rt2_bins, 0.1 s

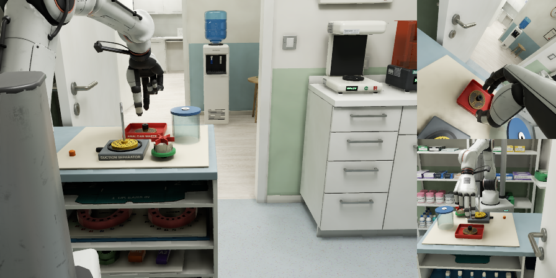R 667 -284 116, -2 1 -100, 96 -27 -2, 62, tips 21 25 176, 34 108 178, 9 109 178, -14 57 94, -30 55 85. Base. Camera -517 -143 397, 90 -29 -32, -31 -95 -1

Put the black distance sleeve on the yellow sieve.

0 133 125 120 128 128 128 138 128 128 128 128 128 128 128 128 128 128 128 128 128 128 128 128 128 128
